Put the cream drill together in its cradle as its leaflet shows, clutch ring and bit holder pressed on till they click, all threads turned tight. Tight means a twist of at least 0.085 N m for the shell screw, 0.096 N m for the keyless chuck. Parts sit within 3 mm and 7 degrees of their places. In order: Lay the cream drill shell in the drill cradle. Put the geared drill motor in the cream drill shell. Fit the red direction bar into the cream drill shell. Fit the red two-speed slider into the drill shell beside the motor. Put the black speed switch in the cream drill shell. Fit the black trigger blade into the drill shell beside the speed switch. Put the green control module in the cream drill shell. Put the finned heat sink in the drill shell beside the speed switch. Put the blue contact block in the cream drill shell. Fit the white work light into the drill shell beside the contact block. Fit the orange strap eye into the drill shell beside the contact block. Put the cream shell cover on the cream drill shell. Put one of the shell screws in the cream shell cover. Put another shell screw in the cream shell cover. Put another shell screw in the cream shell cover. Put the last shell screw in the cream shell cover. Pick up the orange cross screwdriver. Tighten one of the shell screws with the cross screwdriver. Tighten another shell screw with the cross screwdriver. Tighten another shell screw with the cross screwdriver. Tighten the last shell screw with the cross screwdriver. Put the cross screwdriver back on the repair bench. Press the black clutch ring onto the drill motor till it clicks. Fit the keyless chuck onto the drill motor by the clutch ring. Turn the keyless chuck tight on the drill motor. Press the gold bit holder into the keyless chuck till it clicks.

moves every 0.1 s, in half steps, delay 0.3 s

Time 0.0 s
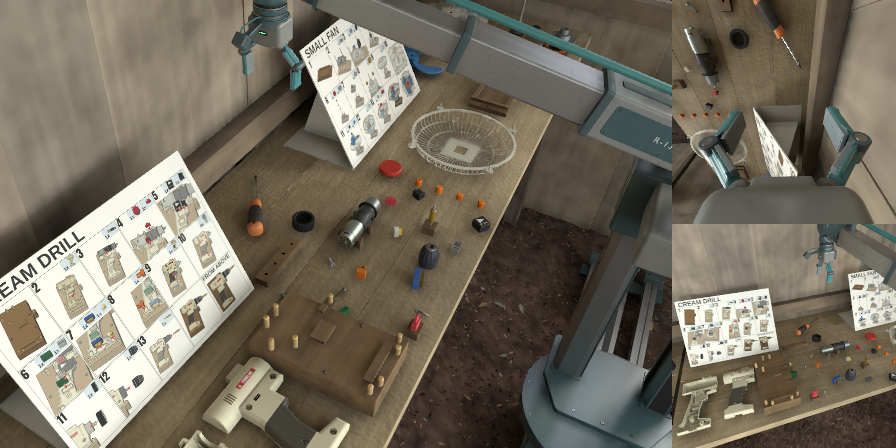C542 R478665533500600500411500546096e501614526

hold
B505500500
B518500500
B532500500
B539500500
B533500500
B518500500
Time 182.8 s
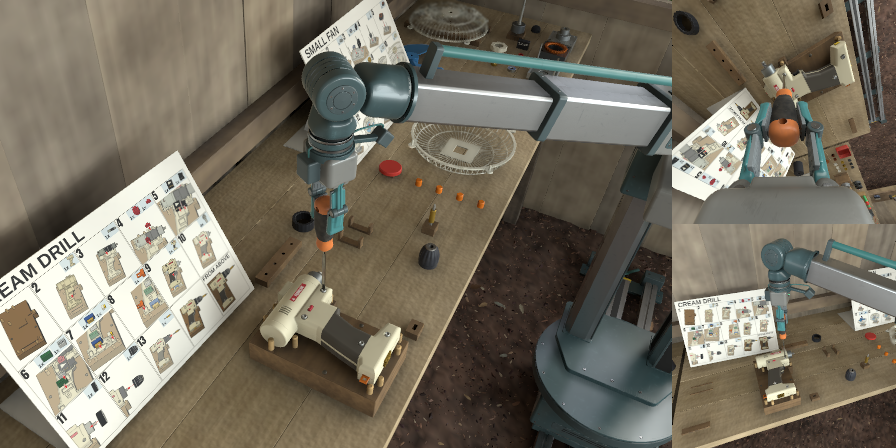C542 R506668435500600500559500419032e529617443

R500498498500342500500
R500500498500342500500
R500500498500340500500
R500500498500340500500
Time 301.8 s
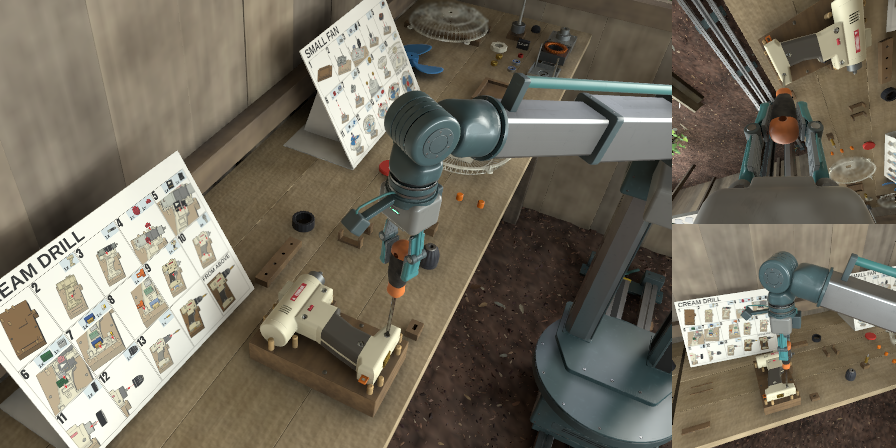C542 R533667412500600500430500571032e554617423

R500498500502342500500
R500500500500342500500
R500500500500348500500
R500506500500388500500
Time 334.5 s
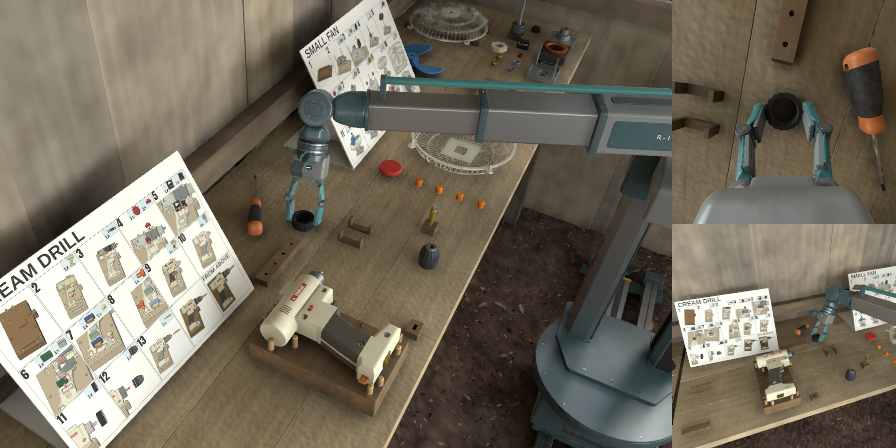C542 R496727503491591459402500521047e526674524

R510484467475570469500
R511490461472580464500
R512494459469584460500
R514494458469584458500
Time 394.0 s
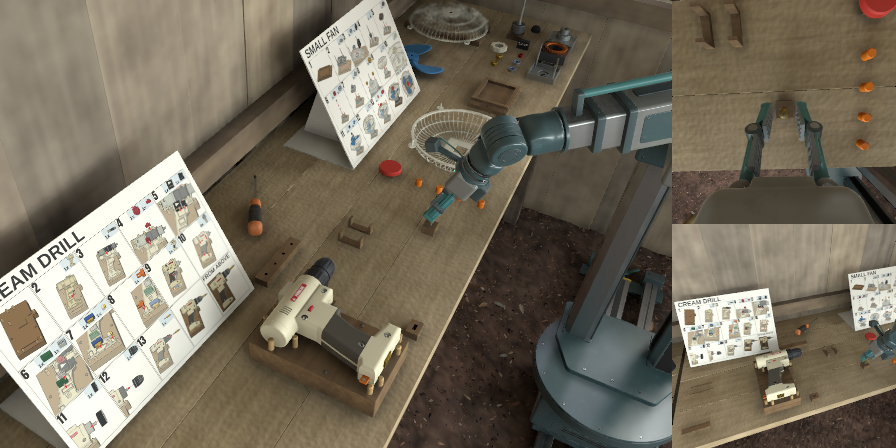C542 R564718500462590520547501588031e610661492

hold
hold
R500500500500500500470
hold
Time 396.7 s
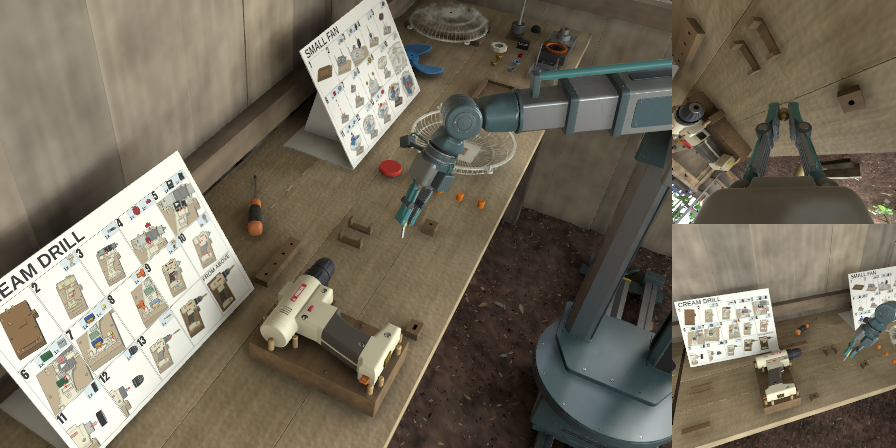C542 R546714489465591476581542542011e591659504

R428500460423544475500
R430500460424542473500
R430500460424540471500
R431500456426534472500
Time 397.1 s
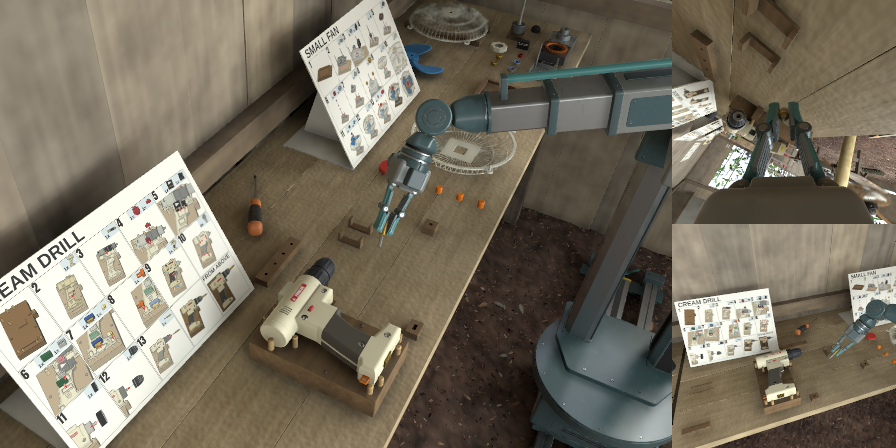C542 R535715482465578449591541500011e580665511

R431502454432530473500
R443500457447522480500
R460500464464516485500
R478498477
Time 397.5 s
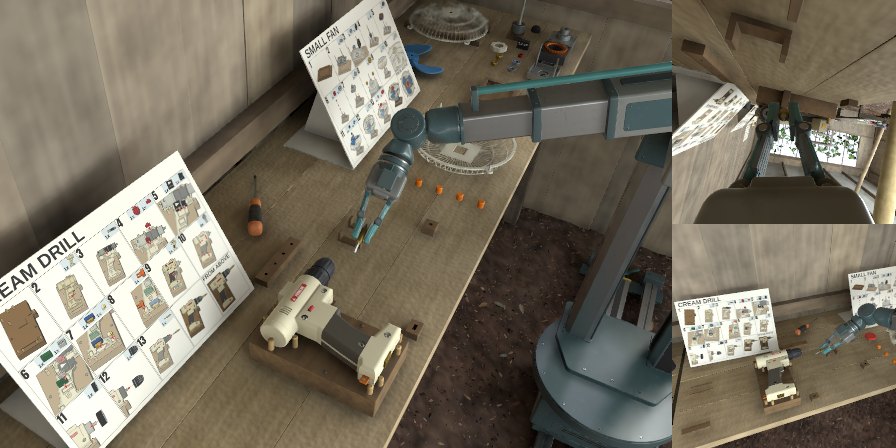C542 R524715476461558428592520466011e570676515

R490500490
hold
R498500500498500500500
R500500500
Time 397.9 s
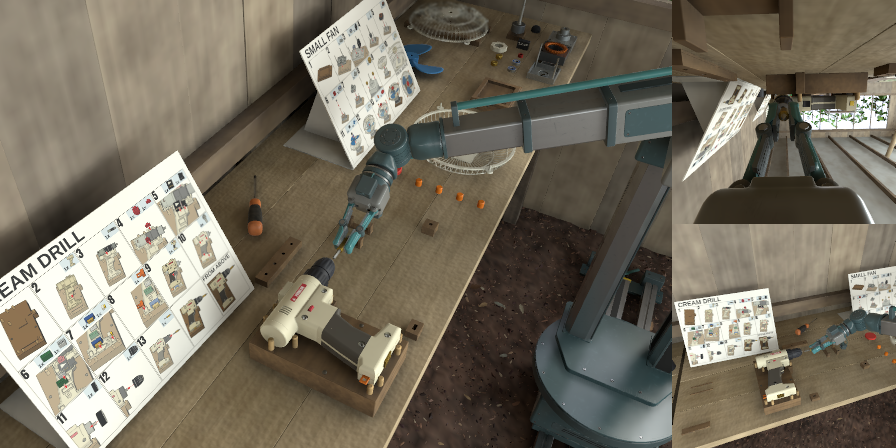C542 R516715470458543420589501454011e564683514

hold
hold
hold
hold
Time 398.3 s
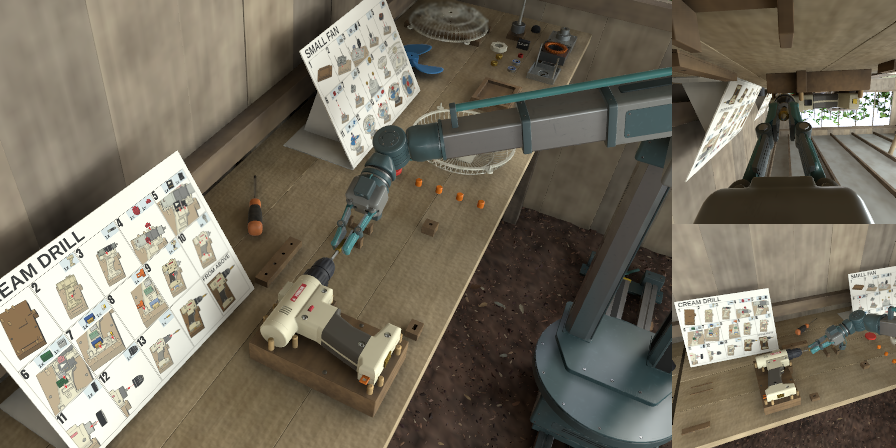C542 R515715469458542420589500454011e563684514

R500500498
R498500498
R497500493
R494500491500502502500
R492500486
R492500486
R494500487
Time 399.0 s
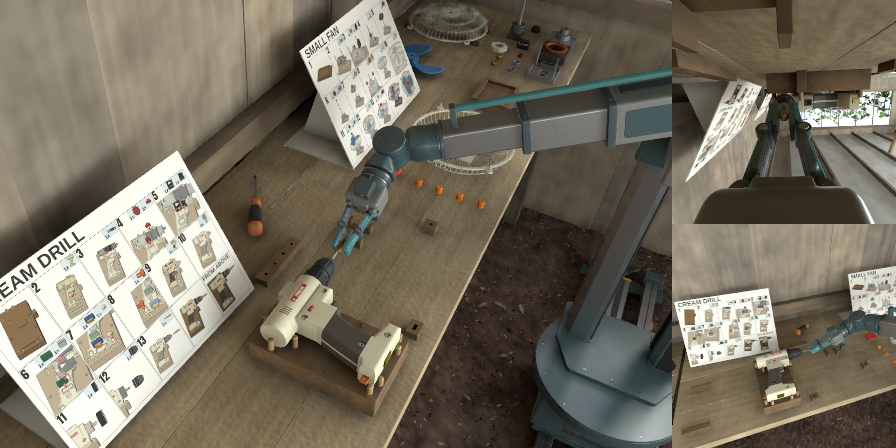C542 R515715469458542420589499454011e563684513

R496500491
hold
hold
R500500498
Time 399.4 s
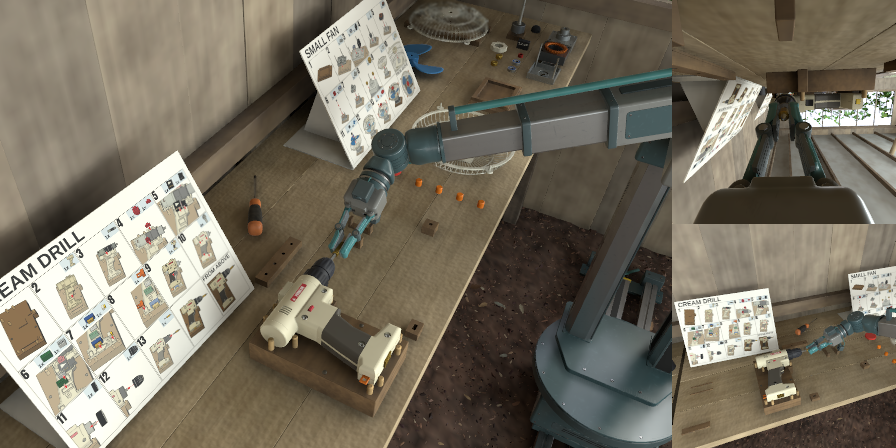C542 R514715467457542420588500453011e563684512

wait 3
R498500498
R497500495
R494500489
R491500484
R490500480
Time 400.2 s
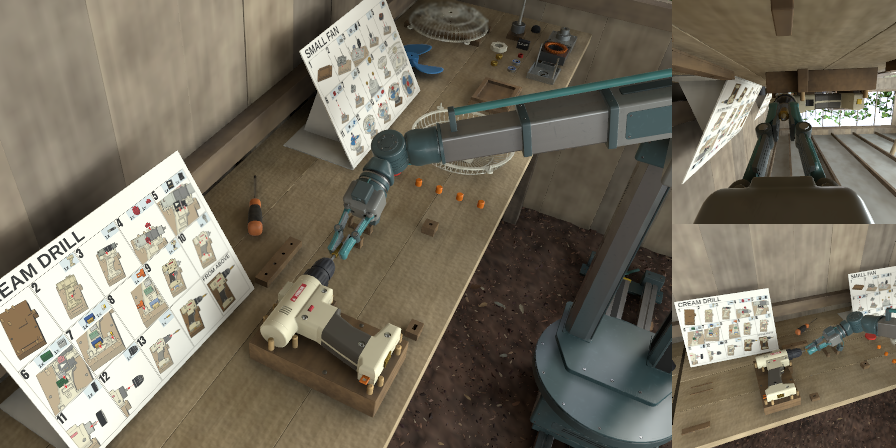C542 R514715466457542420588500453011e562684511

R488500477
R491500482
R491500482
hold
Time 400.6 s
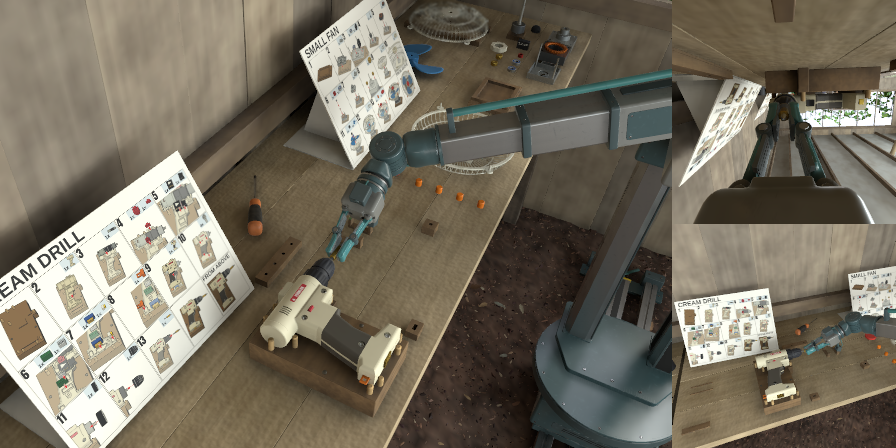C542 R513715464457542420588500453011e561684509

hold
hold
hold
R497500493
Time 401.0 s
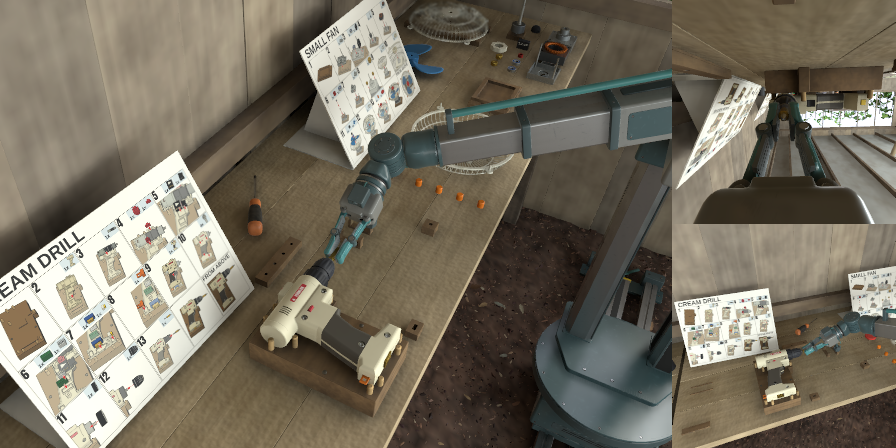C542 R512715463457542420588500453011e561684508

R499500496
R500500500
R503500505
R505500505
R505500507
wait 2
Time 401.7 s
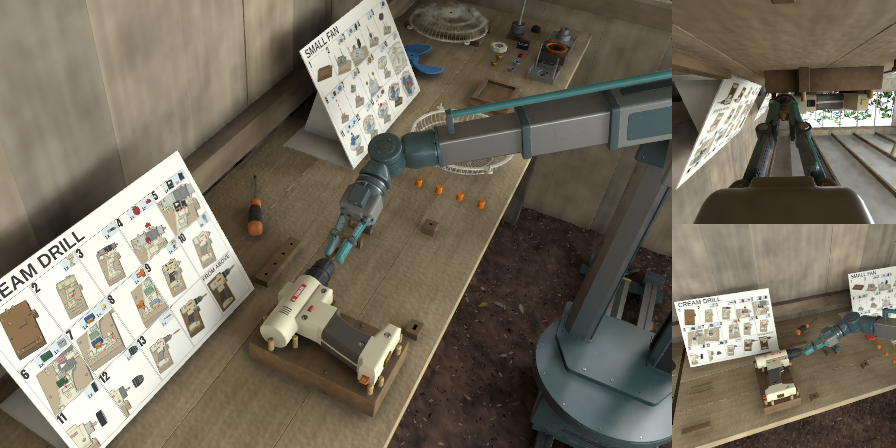C542 R512715463457542420588500453011e561684508

hold
R500500500
R498500498
R497500495
R495500495
hold
R497500495500500500515
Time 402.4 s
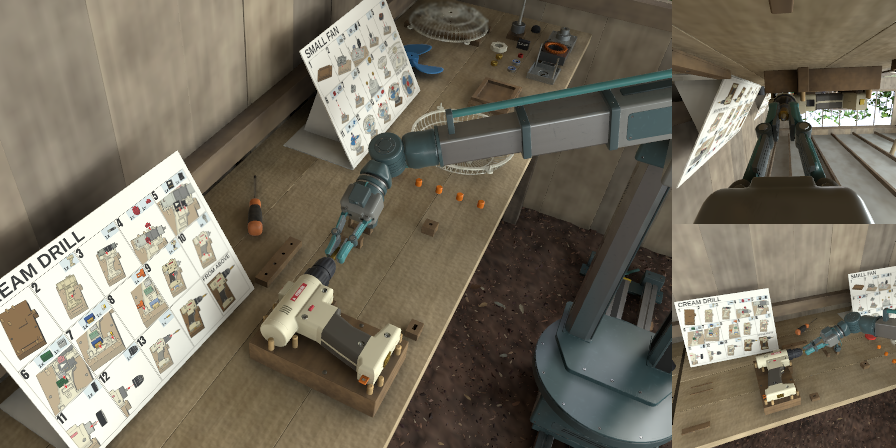C542 R513715463457542420588500453011e561684509

hold
hold
hold
hold
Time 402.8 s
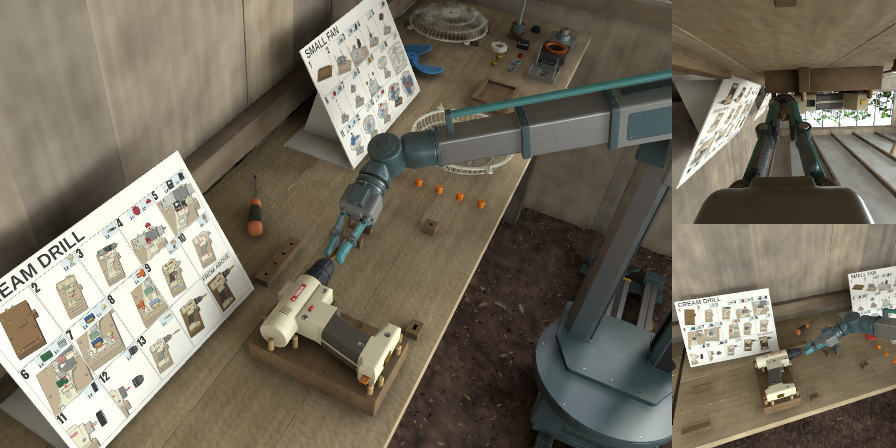C542 R512715463457542420588500453012e560684508

hold
R505494507
R508488514
R514476525
R520466536500500500534
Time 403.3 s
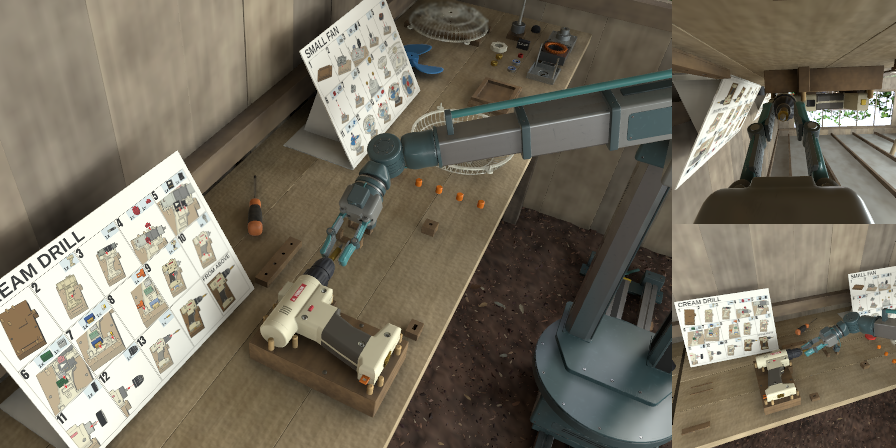C542 R512715463457542420588500453026e560684508

R524446547
R528428554
R535406564
R538396570
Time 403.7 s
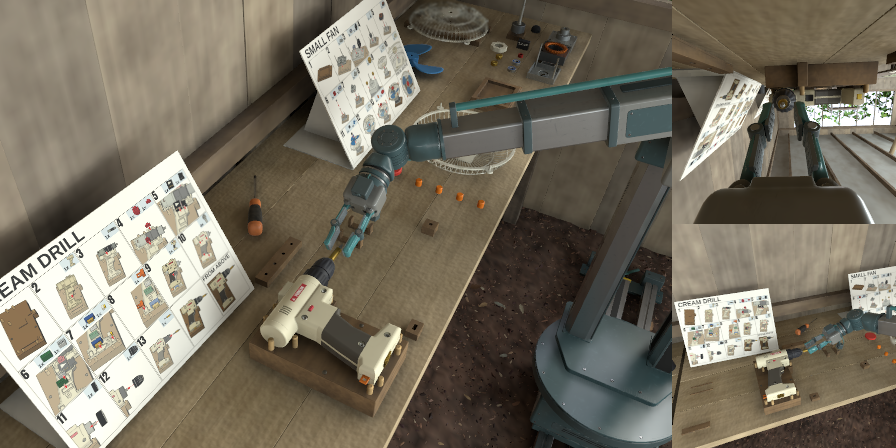C542 R514711467457542420588500453027e562681511

R531408561
R522434543
R512466523
hold
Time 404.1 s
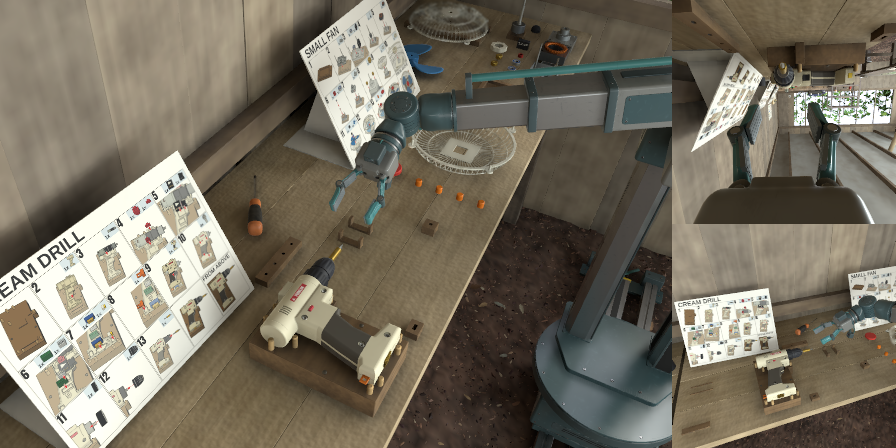C542 R520696477457542420588500453060e568670519

hold
hold
hold
R500500500
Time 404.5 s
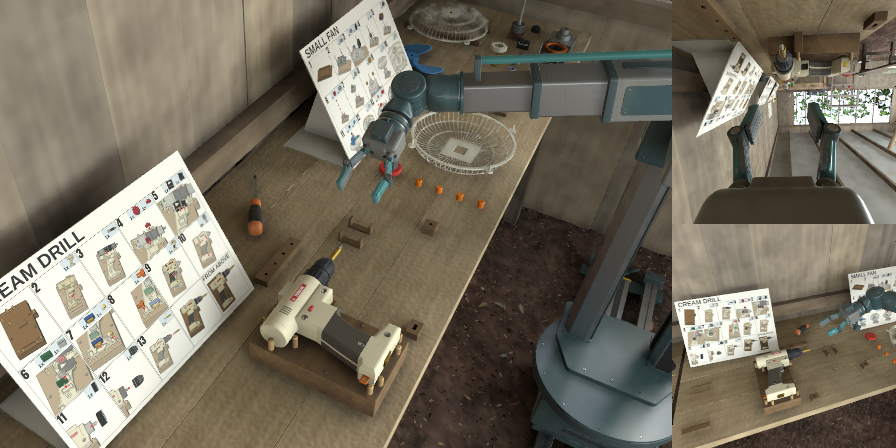C542 R522690481457542420588500453060e571662523

hold
hold
hold
hold
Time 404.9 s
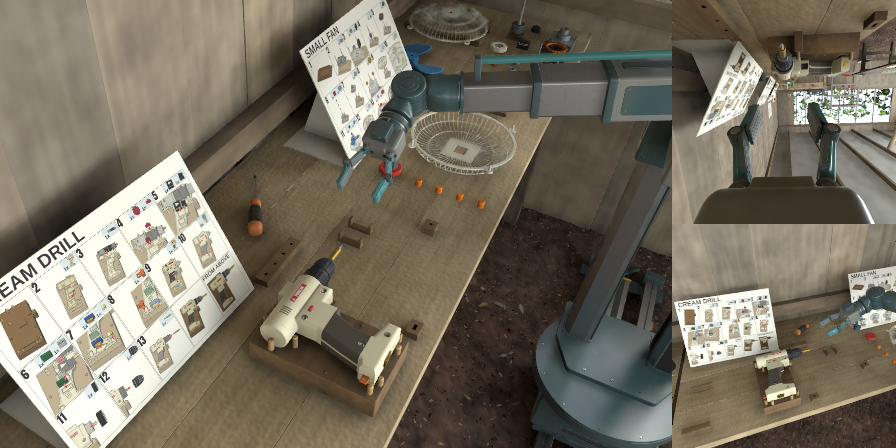C542 R522690481457542420588500453060e571662524

hold
hold
hold
hold
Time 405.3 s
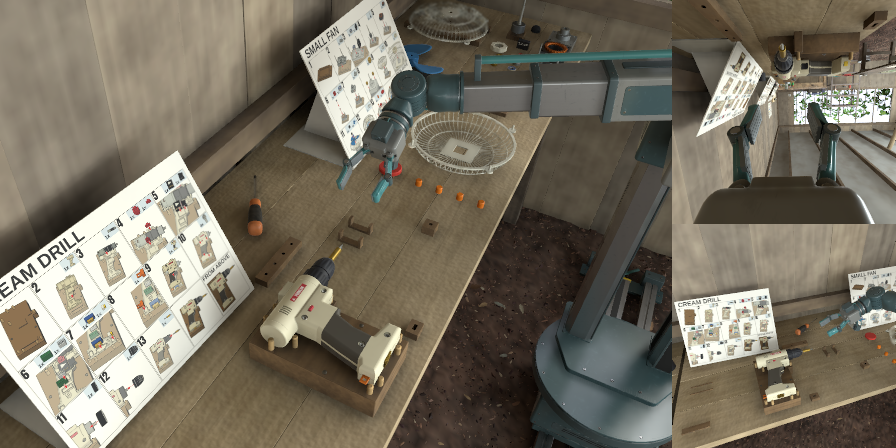C542 R522690481457542420588500453060e571662524

done
